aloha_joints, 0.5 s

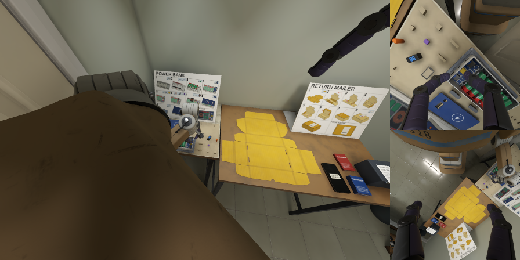R joints 161 -20 -132 57 14 96 156, 279 59 600, 0 0 -100, 0 100 0, 126, tips 0 -74 146, 0 74 147. L joints -8 4 21 110 31 -104 -43, 251 434 50, 5 0 -100, -99 -13 -5, 26, tips 0 25 149, 0 -17 147. Torso joints 674. Base. Head 60 52. Camera 51 68 684, 30 53 -80, 87 -50 0
[-0.132, 0.069, 0.368, 1.926, 0.546, -1.812, -0.753, 0.21, 0.000, 0.025, 0.149, 0.000, -0.017, 0.147, 2.816, -0.351, -2.297, 1.000, 0.252, 1.667, 2.718, 1.00, 0.000, -0.074, 0.146, 0.000, 0.074, 0.147, 0.674, 0.000, 0.000, 0.000, 1.047, 0.916]

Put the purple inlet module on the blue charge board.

[-0.127, 0.163, 0.271, 1.899, 0.758, -1.864, -0.065, 0.15, 0.000, 0.018, 0.146, 0.000, -0.017, 0.147, 2.818, -0.349, -2.299, 1.005, 0.253, 1.664, 2.718, 1.00, 0.000, -0.074, 0.146, 0.000, 0.074, 0.147, 0.674, 0.000, 0.000, 0.000, 1.047, 0.916]
